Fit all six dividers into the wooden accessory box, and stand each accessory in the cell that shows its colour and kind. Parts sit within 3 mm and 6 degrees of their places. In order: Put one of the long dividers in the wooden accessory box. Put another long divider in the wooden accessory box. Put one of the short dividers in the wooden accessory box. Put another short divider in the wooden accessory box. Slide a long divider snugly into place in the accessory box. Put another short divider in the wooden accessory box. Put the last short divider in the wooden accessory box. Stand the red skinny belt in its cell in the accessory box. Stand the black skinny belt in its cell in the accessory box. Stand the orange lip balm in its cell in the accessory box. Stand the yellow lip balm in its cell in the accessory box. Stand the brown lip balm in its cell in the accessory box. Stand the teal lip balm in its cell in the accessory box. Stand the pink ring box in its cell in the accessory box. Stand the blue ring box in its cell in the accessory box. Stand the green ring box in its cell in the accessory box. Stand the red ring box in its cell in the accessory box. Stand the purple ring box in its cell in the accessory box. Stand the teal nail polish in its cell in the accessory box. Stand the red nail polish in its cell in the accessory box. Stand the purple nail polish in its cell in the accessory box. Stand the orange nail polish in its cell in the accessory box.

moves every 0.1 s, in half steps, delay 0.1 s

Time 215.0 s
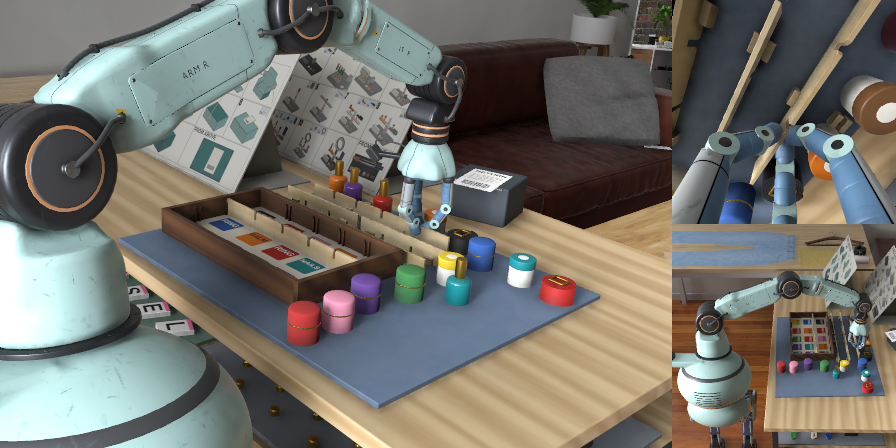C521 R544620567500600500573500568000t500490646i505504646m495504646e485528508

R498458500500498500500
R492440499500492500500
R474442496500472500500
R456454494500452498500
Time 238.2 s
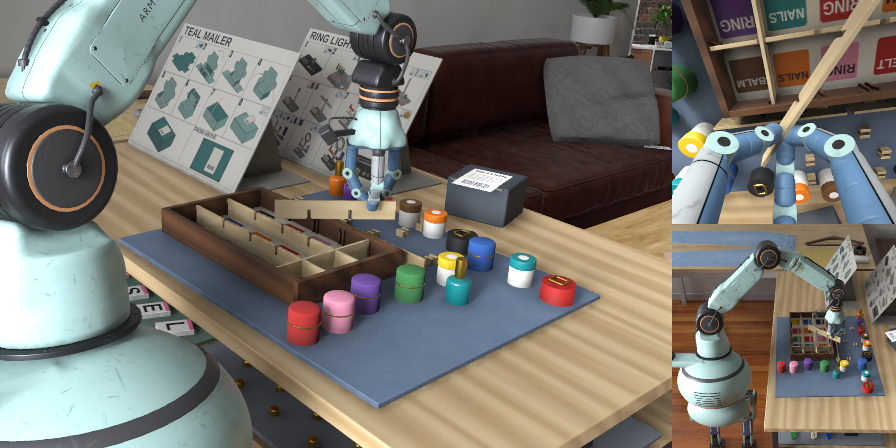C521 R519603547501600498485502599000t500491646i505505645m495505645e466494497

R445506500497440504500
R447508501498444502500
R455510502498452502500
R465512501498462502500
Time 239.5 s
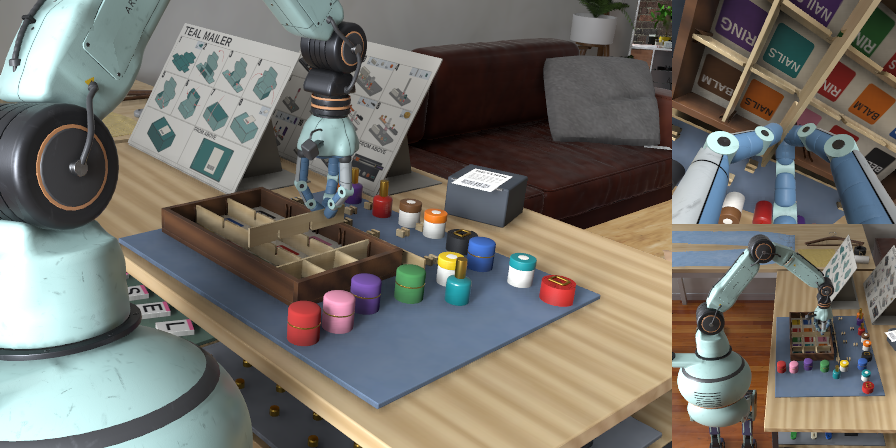C521 R503607547500600497432503573000t500491646i505505645m495505645e457491498

R502508498500500500500
R500510500
R500512500
R500518500
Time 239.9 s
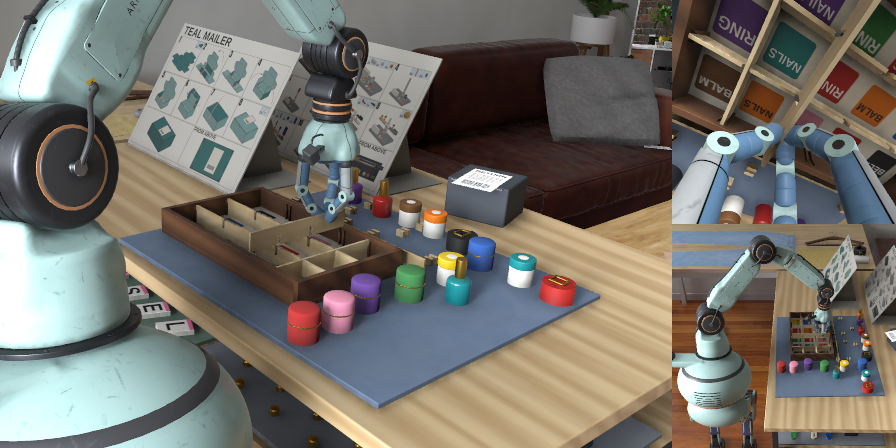C521 R503609547500600497432502573000t500491646i505505645m495505645e457492498

R500522500
R500522500
R500522500
R500520500
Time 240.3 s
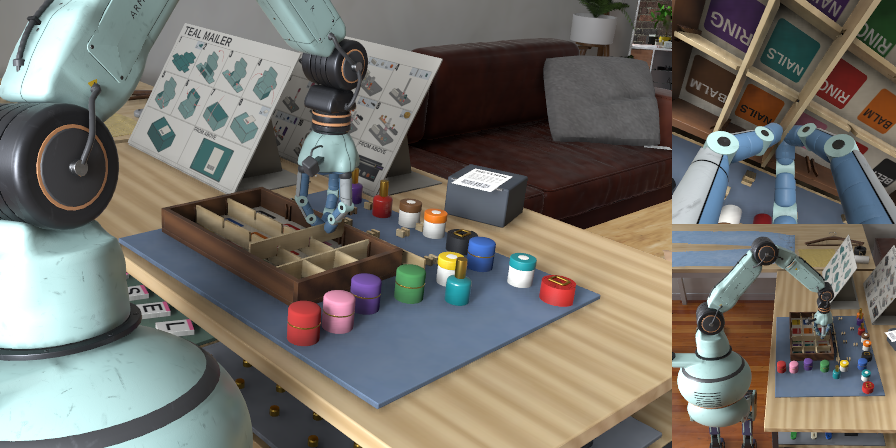C521 R503614547500600497432502573000t500491646i505505645m495505645e459494500

R500516500
R500512500
R500510500
hold
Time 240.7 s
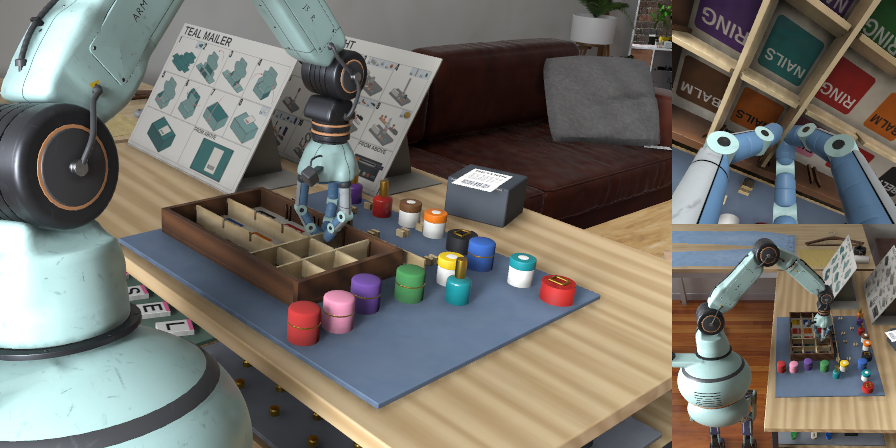C521 R503617547500600497432502573000t500491646i505505645m495505645e459495501

hold
Rt500517490i481488485m519488485
R500500500t500506497i493495496m507496496
Rt500499500i501500500m499500500
R498500502t500497500i503501500m497501500
R498496502t500496500i504502500m496502500
R498494502t500494499i506503500m494502500
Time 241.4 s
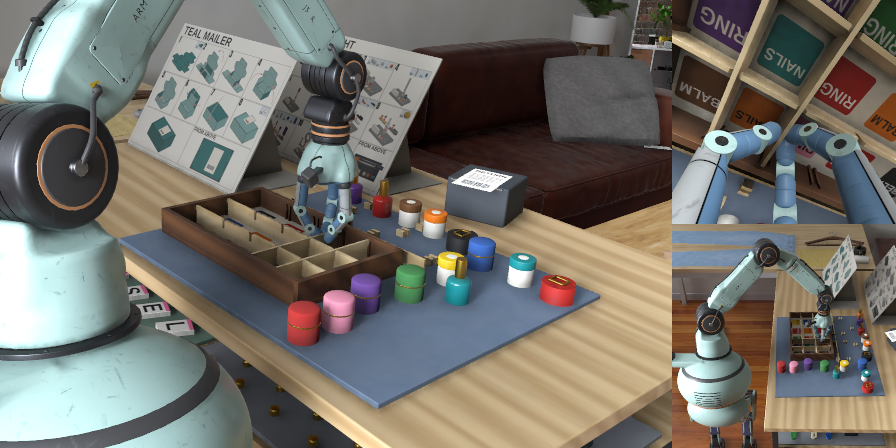C521 R503617547500600497432502573004t500488646i507506646m493506645e459496501

R500494502t500495500i506502501m494502501
Rt500498501
Rt500500501
hold
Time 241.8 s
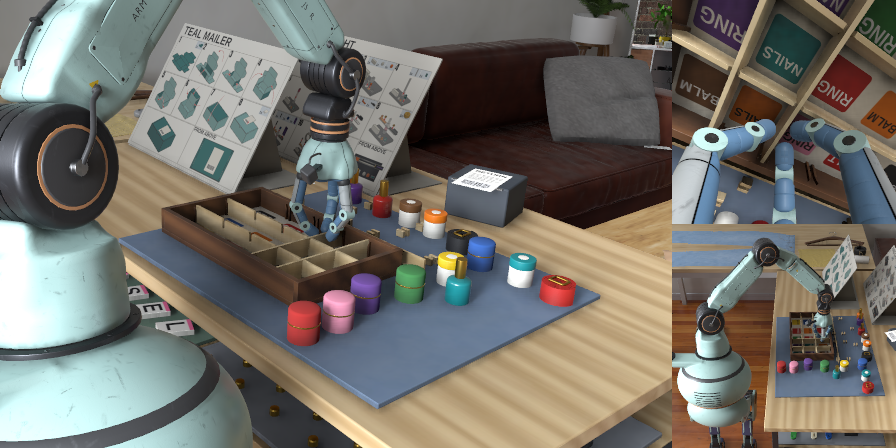C521 R503616548500600497432502573016t500482646i513508646m487508646e459495501

Ri501500500m499500501
hold
hold
R500492500
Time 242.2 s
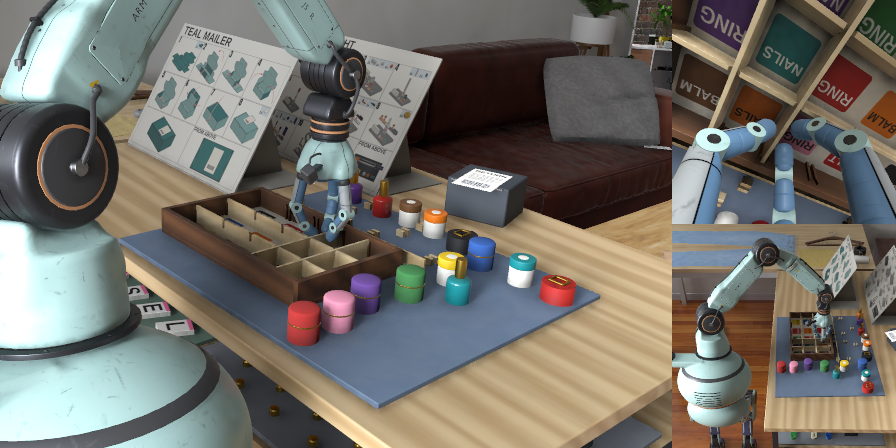C521 R503616548500600497432502573017t500483647i514508646m486508647e459495501

R498482500500502500500t500498500i503502500m498501500
R496472501500510500500
R492470503500520500500
R485478508500536500500m499501500
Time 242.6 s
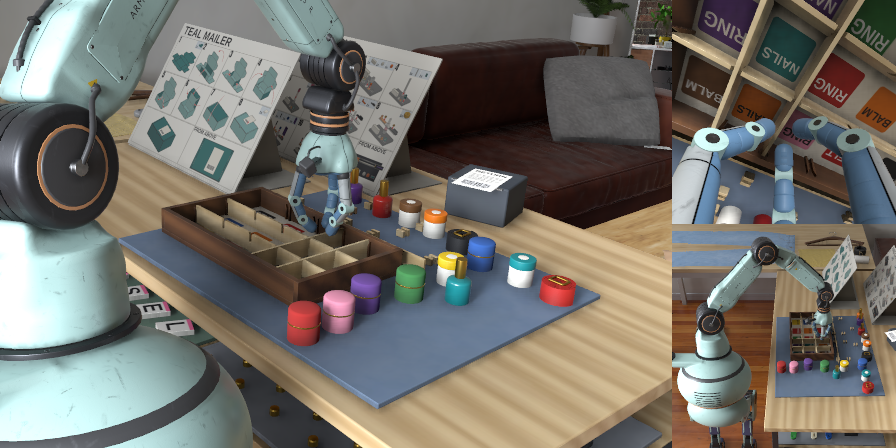C521 R503613548500600497434502575021t500481647i516509646m484509647e458493500

R478490511500552500500
R476496513502558498500
R474498512502558498500
R476498515502556500500
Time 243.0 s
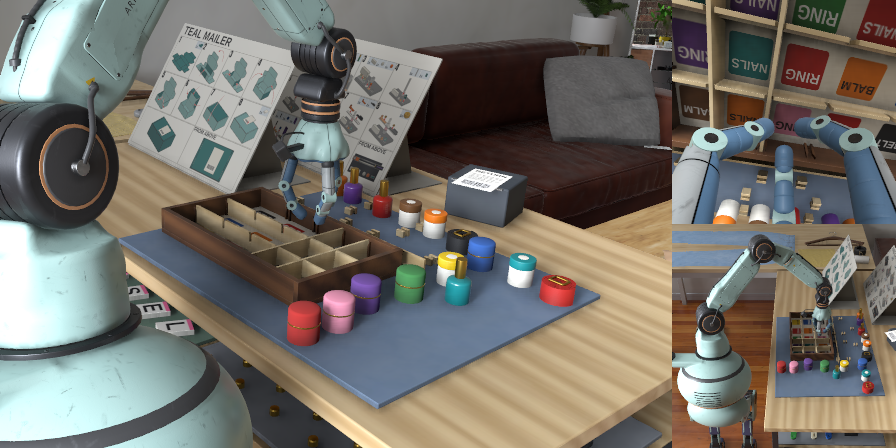C521 R498610550500600498464502593023t500481647i517510646m484510647e455492499

R476500515500558500500
R476502513500558500500
R476502513502556500500
R476500513502558500500
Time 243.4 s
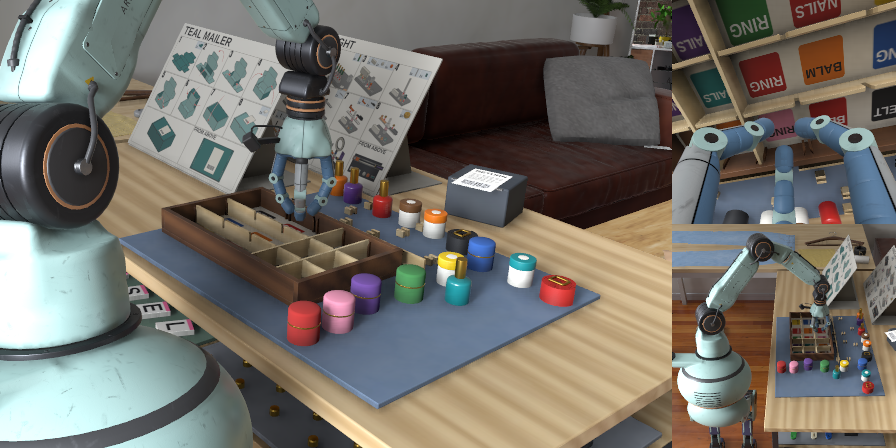C521 R493609553500600498507502600023t500481647i517510646m483510647e452491500

R476502513502558500500
R476504513500558500500
R476504513500554500500
R480504511502546500500
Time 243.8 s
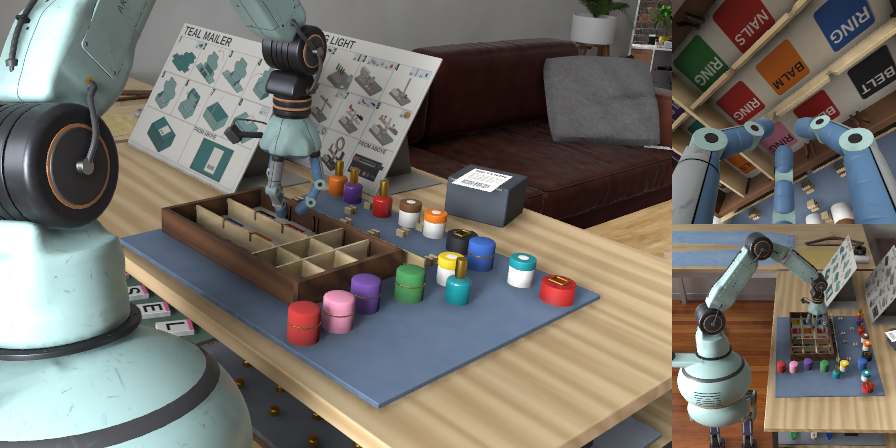C521 R488610556500600499548501587023t500481647i517510646m483510647e450491501

R485504508502536500500
R489506505500524500500
R494506503500514500500
R498504502
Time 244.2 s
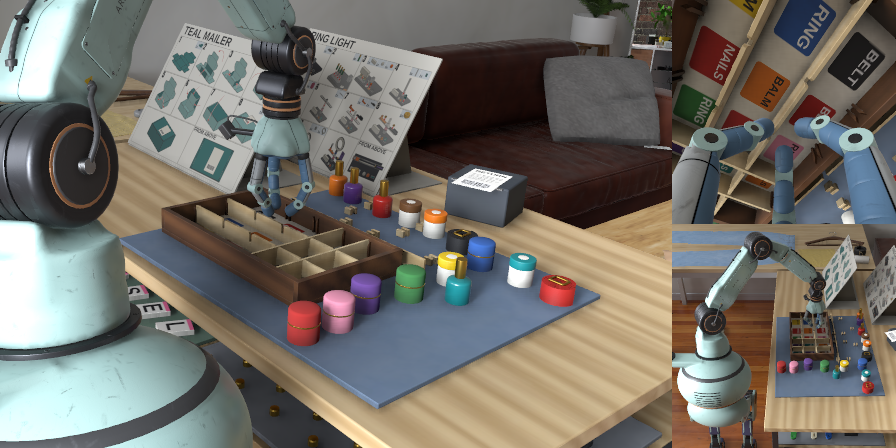C521 R484611557501600499571500571023t500481647i517510646m483510647e448492501

R500502500500502500500
hold
hold
R500512500
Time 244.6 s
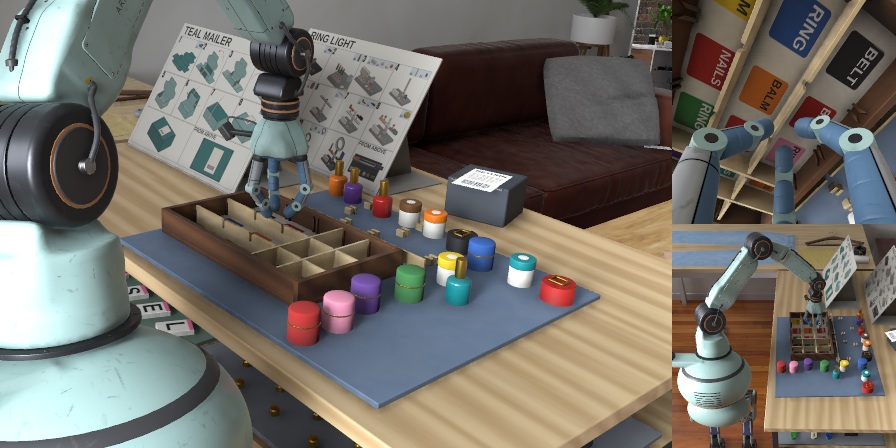C521 R484612558501600499573500568023t500481647i517510646m483510647e448492502

R500522500
R500524500
R500518500t500505500i496498500m505497500
R500512500
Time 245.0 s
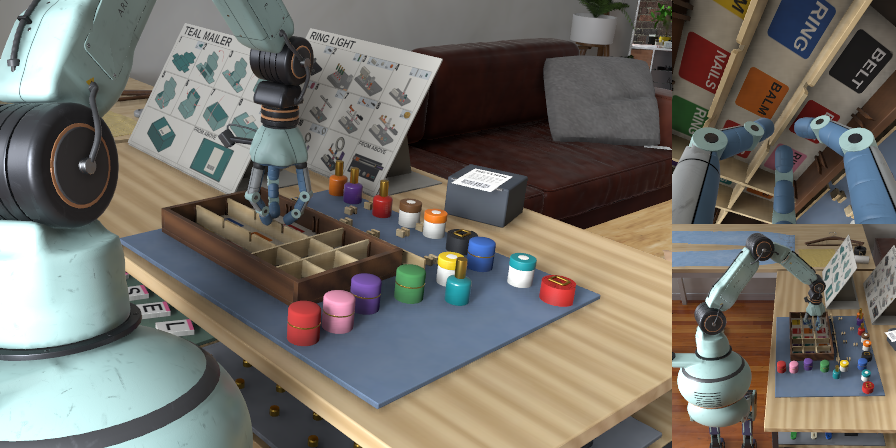C521 R484615558501600499573500568023t500481647i517510646m483510647e448494503

R500508500t500506500i496498500m505497500
Rt500506500i496497500m505497500
Rt500505500i496497500m505497500
Rt500501500i496497500m505497500
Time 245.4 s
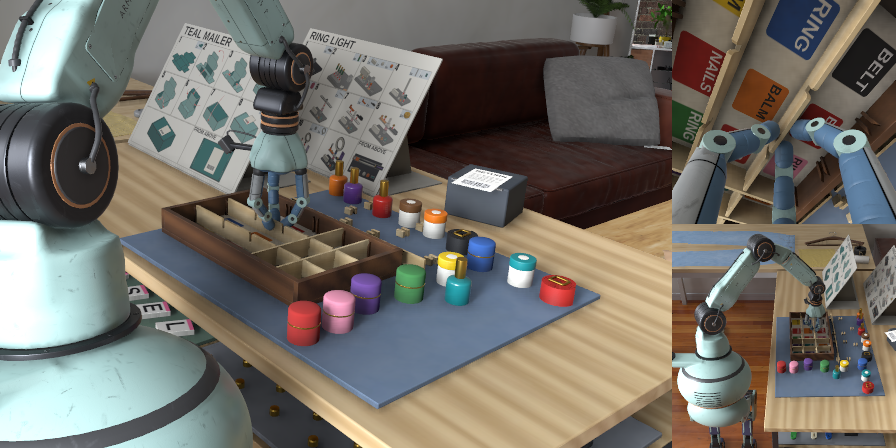C521 R484617558501600499573500568011t500487647i513508647m489507647e449495504

R500500500i495497500m501499499
R496500497t500500499i495497500
R491500491i495497499
R486500486t500506497i495497497m506496497
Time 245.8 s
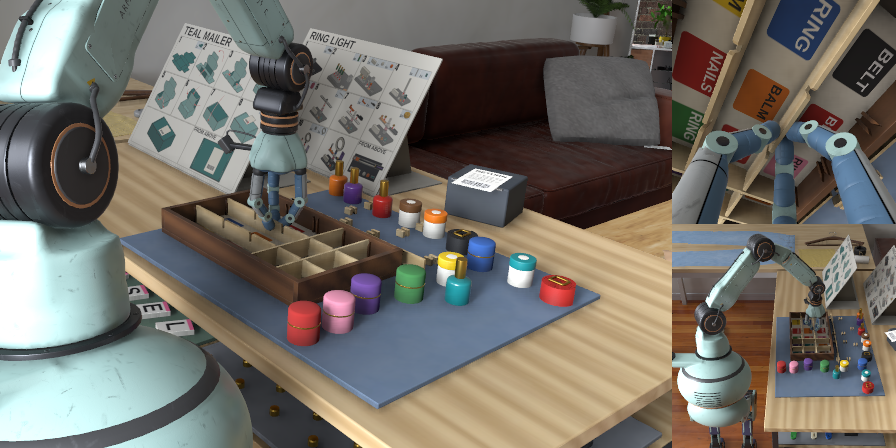C521 R483617557501600499573500568006t500487647i508505647m492506647e449494504

R482500483t500513494i485489489m516489490
R480502481t500519489i477483480m524483481
R482500483t500514492i480486485m520486485
R489500490t500504498i494496497m505496497
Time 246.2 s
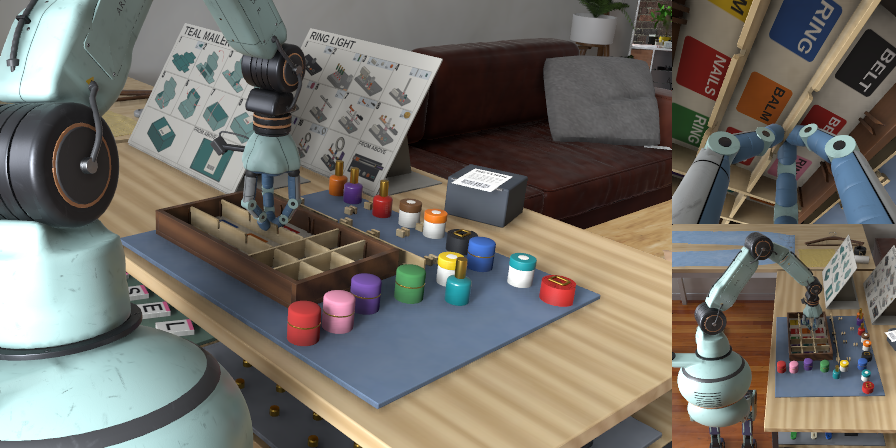C521 R481617555501600500573500568001t500492645i506507646m494507646e447493502

Rt500498500i502502501m497501501
Rt500495500i504502501m495502501
Rt500494500i506503500m494503500
Rt500493501i509502500m492502500
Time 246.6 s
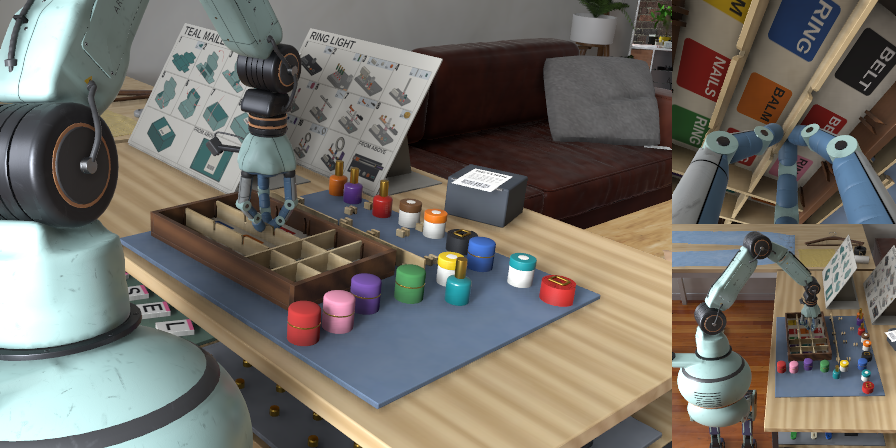C521 R479617554501600499573500568006t500490645i507509647m492509647e446492502

Ri507501500m492500500
Ri504499500m496499500
Rm499498500
R502500502
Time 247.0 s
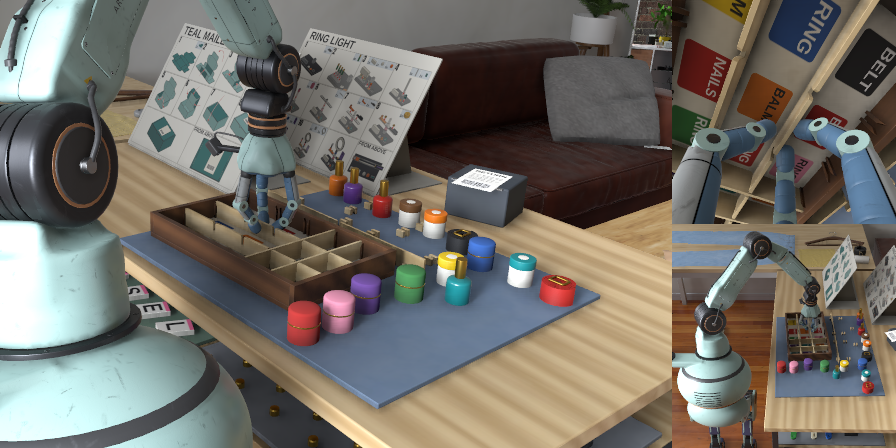C521 R479617553501600499573500568020t500483646i515510647m484510647e446492502

R503498505
hold
R502498500
R500498500
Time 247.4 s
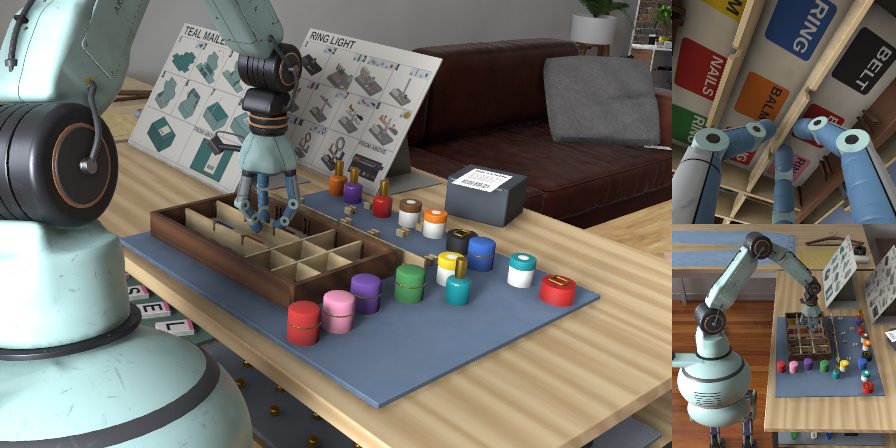C521 R480617554501600499573500568019t500483646i516509647m485509647e446492502

R500496500
hold
hold
hold
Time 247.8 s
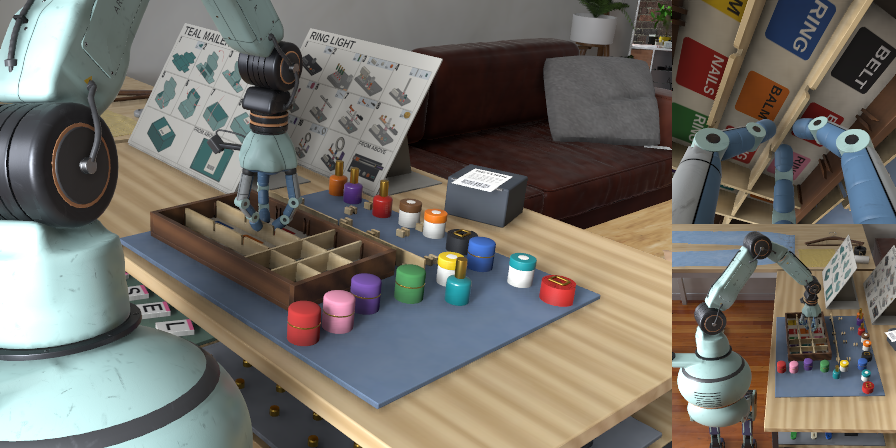C521 R480616554501600499573500568019t500483646i516509647m485509647e446492502

R500492500
R500482502t500498500i501500499m498501500
R502470516
R503466537m499501500
R505474561
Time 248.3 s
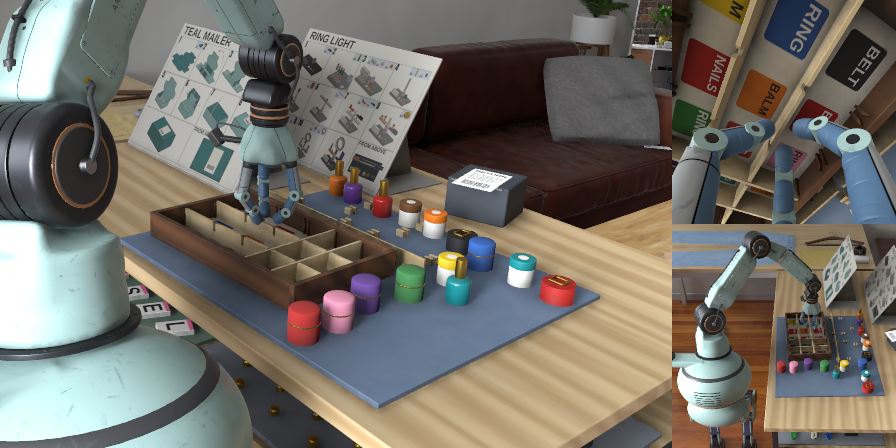C521 R480612556501600499573500568021t500482646i516509646m484509647e446491501

R509484582
R511492592
R511498592
R510506590
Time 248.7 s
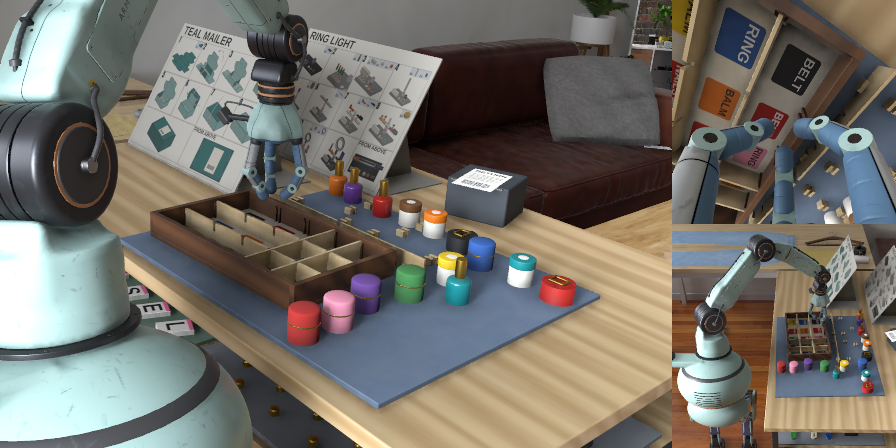C521 R482608572501600499573500568022t500481646i516509646m483510647e448498507

R508512588
R508516572
R507518553
R503518533
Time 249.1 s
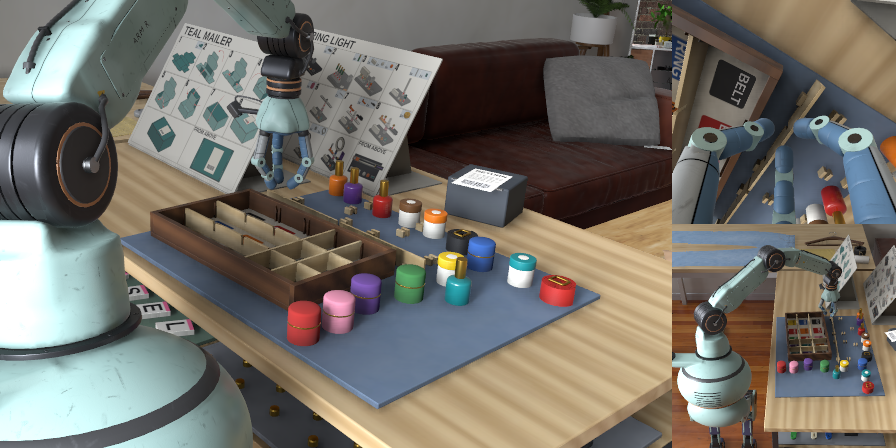C521 R483611590501600498573501568022t500481646i516509646m483510647e452513517

R500514514
R499508506
hold
hold
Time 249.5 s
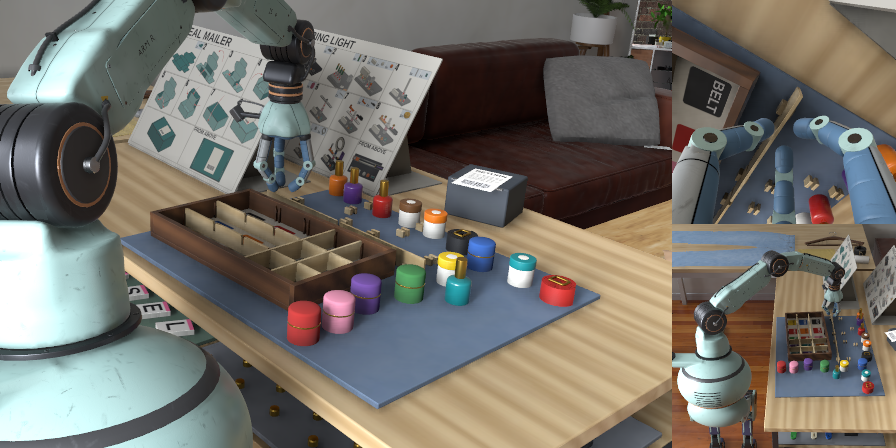C521 R484614595501600499573500568022t500481646i516509646m483510647e453519520

hold
R502512500
R502524500t500504500i497498500m504497500
R502526500
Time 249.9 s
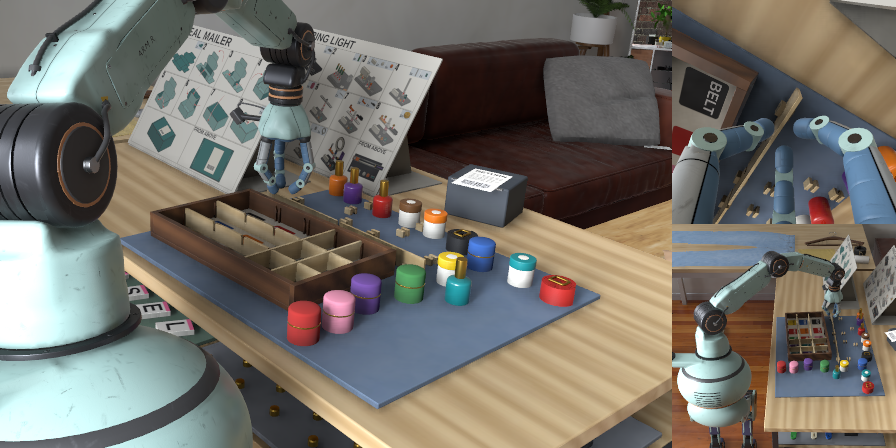C521 R484615595501600499573500568022t500481646i516509646m483510647e453519520

R500520500502500500500t500504500i497498500m504497500
R500512500t500504500i496498500m505497500
R500506500t500504500m505498500
Rt500504500i496498500m505497499
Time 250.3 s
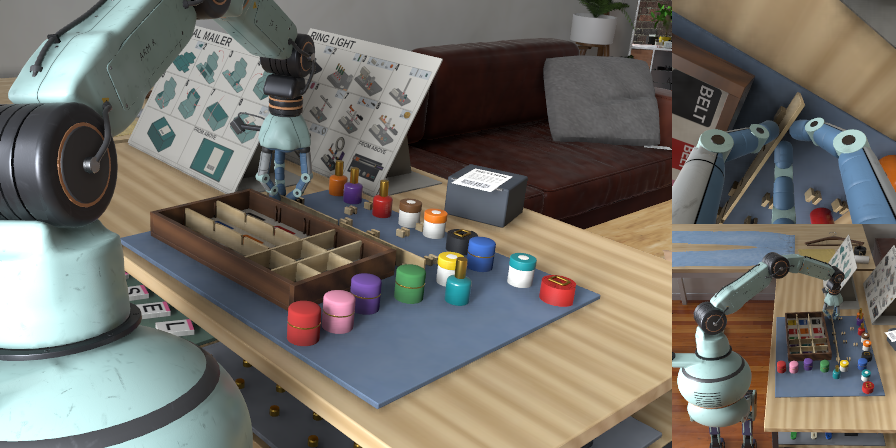C521 R484619595501600500573500568011t500487646i512507646m489506647e453521521

R500502500i496498500m505497499
Rt500499500i496498500m500499500
Ri496497500
Ri496497500
